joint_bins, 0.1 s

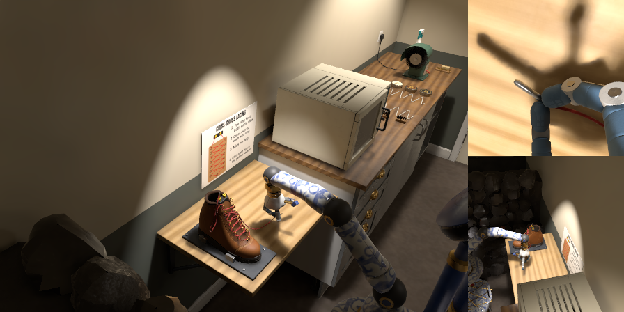R joints 0 39 -27 68 4 77 -89, 571 -194 845, -9 -19 -98, 40 89 -21, 61, tips 0 -98 134, 9 0 131, -8 -1 131. Torso joints 326. Base. Camera 128 1117 2038, 38 -75 -54, -88 -48 5

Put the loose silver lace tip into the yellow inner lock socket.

127 122 127 137 126 122 126 82 128 128 128 128 128 128 128 128 128 128 128 128 128
